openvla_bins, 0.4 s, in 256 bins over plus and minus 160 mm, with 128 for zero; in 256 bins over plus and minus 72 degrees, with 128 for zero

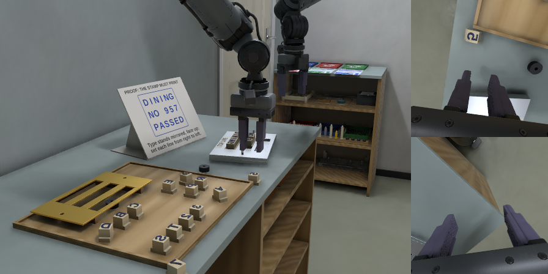R 288 -153 1487, 1 96 28, 87 -14 46, 74. L 109 19 1047, 0 96 28, -93 -10 35, 29. Base. Camera 382, -1 -96 -28

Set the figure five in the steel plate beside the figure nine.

128 128 128 128 128 128 201 126 156 90 128 131 129 78 128 128 128
